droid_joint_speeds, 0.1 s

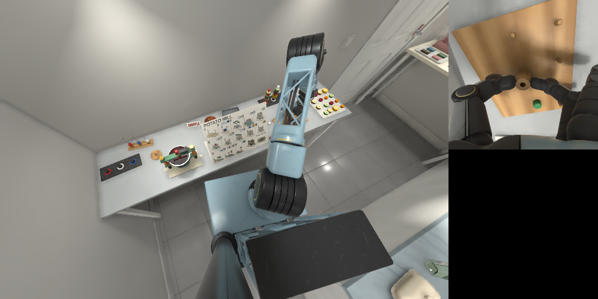R joints 26 67 -24 84 38 37 -79, 619 -495 28, 0 0 -100, 98 19 0, 23, tips 0 -25 157, 30 123 159, 0 22 159, -30 119 162. Torso joints 702. Base. Camera 2 189 983, 44 -10 -89, -22 -97 0

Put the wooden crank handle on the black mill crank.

[-0.01, -0.03, -0.01, 0.02, -0.01, 0.01, 0.00, 0.96, 0.000, 0.000, 0.000, 0.000, -0.016, 0.005, 0.000, 0.000, 0.000, 0.000, -0.026, 0.023, 0.000, 0.000, 0.000, 0.00]
